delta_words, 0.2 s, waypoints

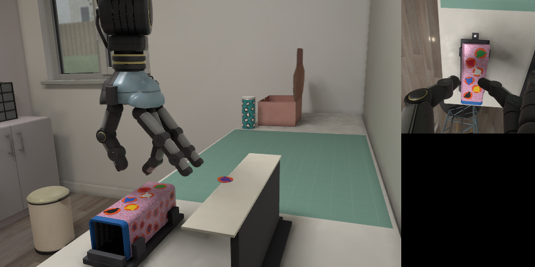R -137 189 627, -4 100 2, 92 5 -38, 36, tips 0 -29 176, 30 120 161, 0 30 178, -30 124 158. Camera 341, -1 22 98, 100 4 0

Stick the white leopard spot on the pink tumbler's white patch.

R left 13 up 41 away 5 tipnear 1 tipright 3 close 3t500500500i500505496m500497500r500500500
